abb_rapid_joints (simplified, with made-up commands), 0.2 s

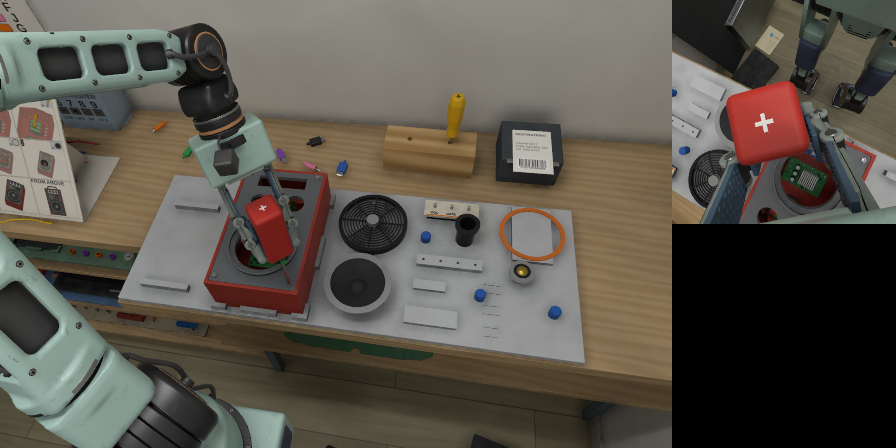R joints -67 28 -75 117 7 74 127, 328 -44 242, -35 -28 -89, -63 78 0, 41. Torso joints 397. Base. Camera -47 -259 862, 55 17 -82, 17 -98 -9
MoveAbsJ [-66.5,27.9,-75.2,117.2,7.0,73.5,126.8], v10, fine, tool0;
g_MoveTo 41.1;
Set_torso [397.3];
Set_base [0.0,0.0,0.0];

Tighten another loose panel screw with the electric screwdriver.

MoveAbsJ [-66.1,28.5,-74.6,117.7,7.4,72.8,126.8], v20, fine, tool0;
g_MoveTo 31.5;
Set_base [0.1,0.1,0.0];
